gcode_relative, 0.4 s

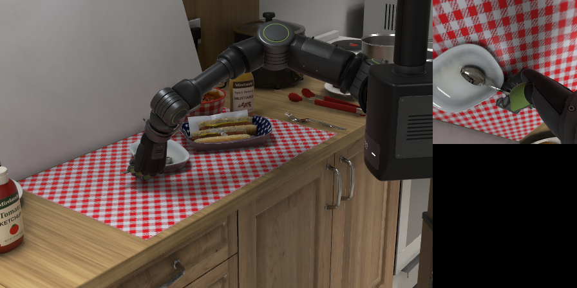R 611 -252 36, 55 -74 -40, -10 42 -90, 18, tips 17 33 114, 26 67 113, 7 67 114, -12 47 64, -26 44 58. Camera 566 1370 712, -8 -93 -36, -100 10 -2

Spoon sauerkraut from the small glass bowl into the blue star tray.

G91 G1 X1.3 Y8.0 Z0.9 A-3.7 B-0.5 C9.9 S18.0
